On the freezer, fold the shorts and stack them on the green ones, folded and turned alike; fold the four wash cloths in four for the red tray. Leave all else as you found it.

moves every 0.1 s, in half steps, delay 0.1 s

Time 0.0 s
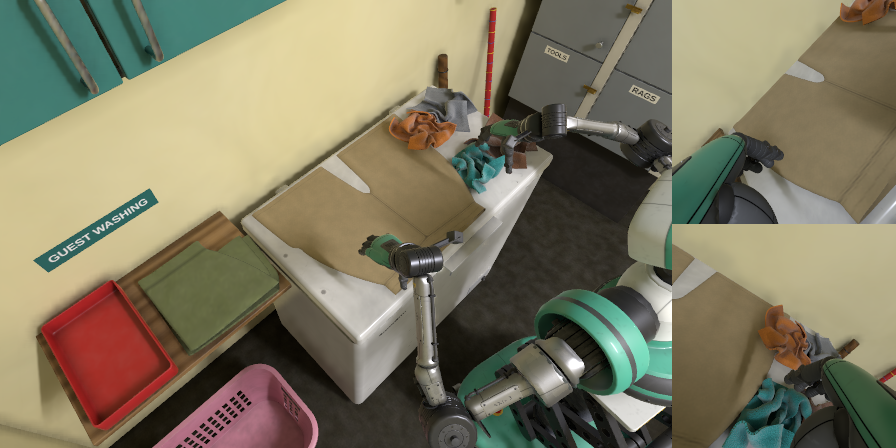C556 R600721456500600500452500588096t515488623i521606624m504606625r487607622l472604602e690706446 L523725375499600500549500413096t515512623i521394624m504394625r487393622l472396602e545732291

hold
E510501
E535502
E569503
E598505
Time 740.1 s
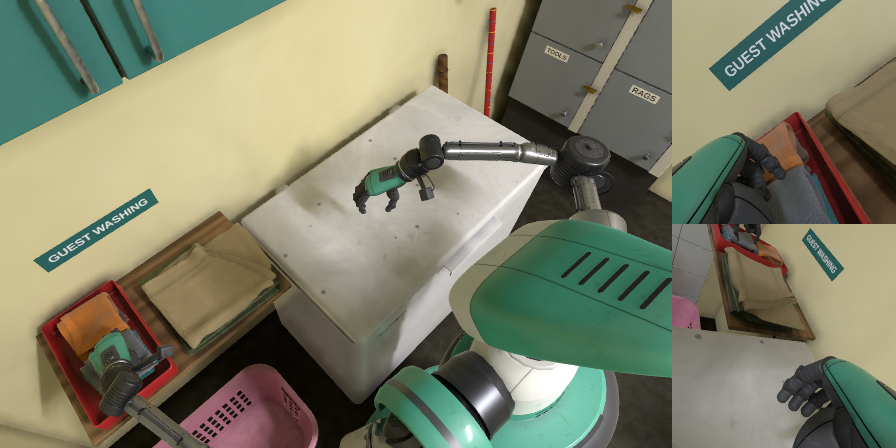C556 R518729420491600500400491499050t515514624i521579625m504579625r487580622l472581609e630688416 L367749337481594527562533429036t515488625i515418625m507456574r490460566l479460559e462718264

L503482500
L504476498
L502470497
L504470498
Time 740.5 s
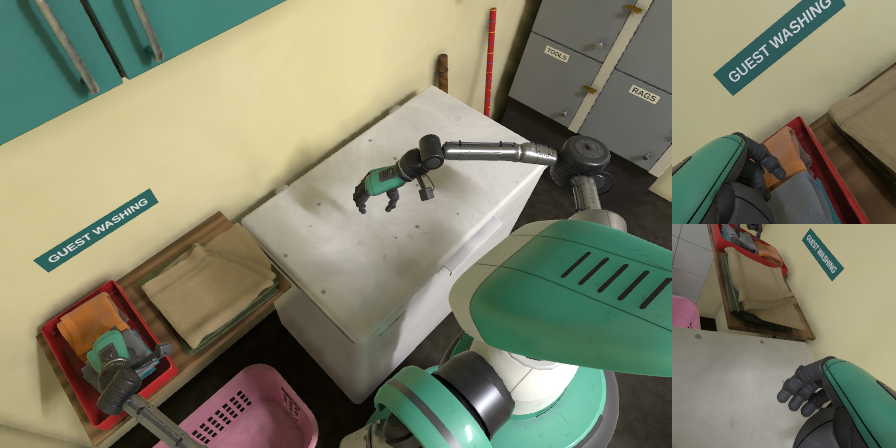C556 R518729420491600500400491499050t515514624i521579625m504579625r487580622l472581609e630688416 L368745337481594527562533429036t515488625i515418625m507456574r490460566l479460559e462718263

L508470499
L511470499500502497500
L517468498
L523464500500504497500
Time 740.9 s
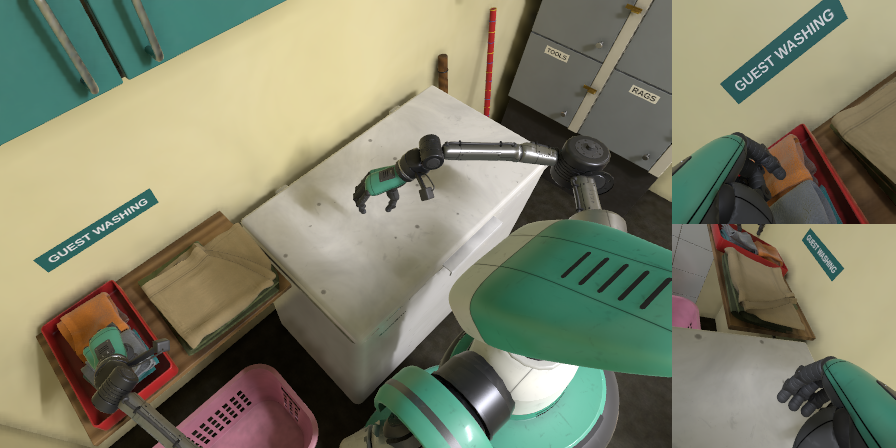C556 R518729420491600500400491499050t515514624i521579625m504579625r487580622l472581609e630688416 L370738336482595527562532428036t515489625i515418625m507456574r490460566l479460559e462715260

L530464500498506496500
L534462501499506494500e499480479
L537462501498506493500e499478479
L534460501498508493500
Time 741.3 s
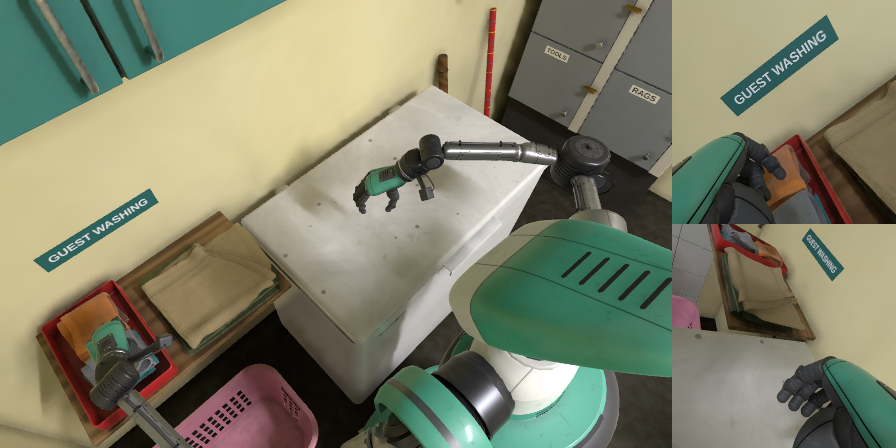C556 R518729420491600500400491499050t515514624i521579625m504579625r487580622l472581609e630687416 L378730337486596526560529425036t515489625i515418625m507456574r490460566l479460559e462711255

L523476500
hold
L502500501
hold
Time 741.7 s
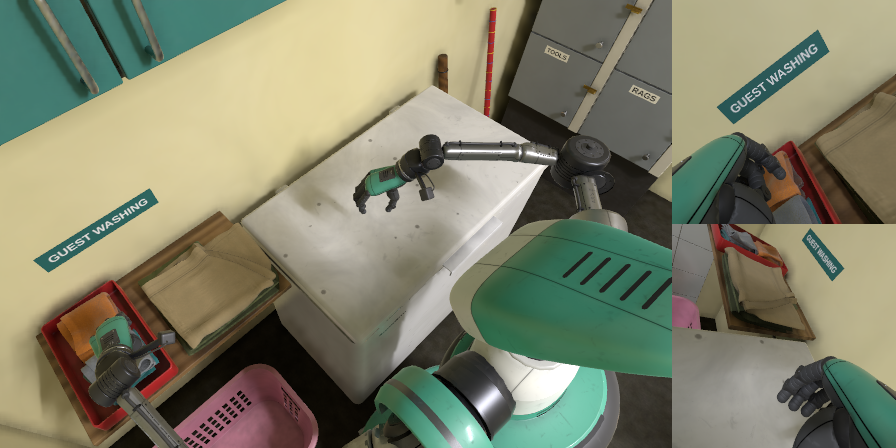C556 R518729420491600500400491499050t515514624i521579625m504579625r487580622l472581609e630687416 L381727337489596526559528424036t515489625i515418625m507456574r490460566l479460559e462710254

R503498500500502500500t500497500i500503500m500503500r500503500l500503500 L503498500t500502500i500498500
R510492500500508500500l500504500 L523492503500502497500
R518488499497516500500t500498500l500502500 L544484506496504495500t500503500i500497500
R523484500497520500500t500496500i500504500m500504500r500504500l500504500 L554482509496506495500t500503500i500497500
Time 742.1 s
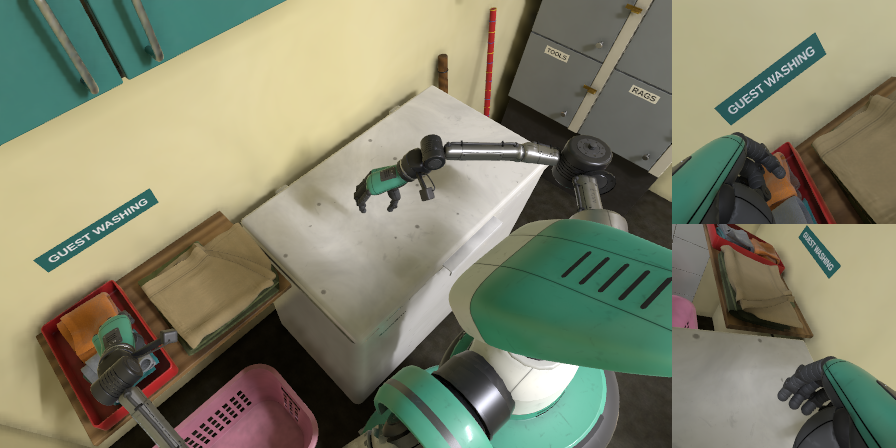C556 R520728420491600500401491505055t515512624i521582625m504582625r487582622l472585609e632687416 L385725337491596525558526423039t515490625i515416625m507456574r490460566l479460559e462709252

R523484500497522500500t500498500i500502500m500502500r500502500l500502500 L555482510496506495500
R524486501497520500500t500494500i500506500m500506500r500506500l500505499 L555484510495506494500t500504500i500496500
R523486503497520500500t500498500i500502500m500502500r500502500l501501500 L555484510496506495500
R525486504497520500500t500493500i500506500m500507500r500506500l501503499 L555486510496506495500t500505500i500495500
